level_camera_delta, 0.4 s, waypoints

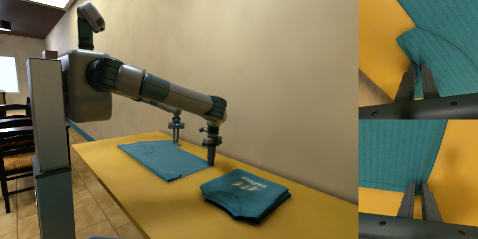R 212 479 1130, 0 100 0, 76 0 64, 14. L -13 478 1546, 0 100 0, -99 0 -15, 14. Base. Camera 1293, 1 18 98, 100 -3 0

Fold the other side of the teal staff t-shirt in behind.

R494503495500500500491 L494501499500500501491 B500500500
